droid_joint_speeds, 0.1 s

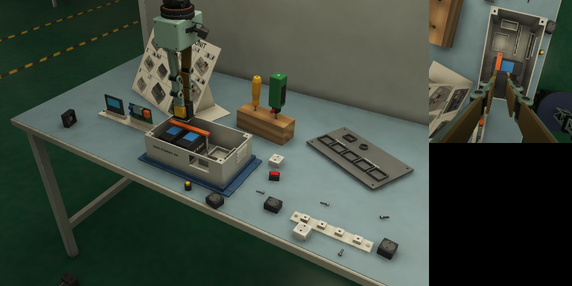R joints 30 45 91 1 45 56, 763 -418 203, -1 2 -100, -100 -6 1, 25. Torso joints 187. Base. Camera -66 -1096 759, 68 47 -56, 55 -83 -2

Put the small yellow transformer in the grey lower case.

[0.20, 0.22, -0.47, 0.01, 0.26, -0.09, 1.00, 0.000, 0.000, 0.000, 0.00]
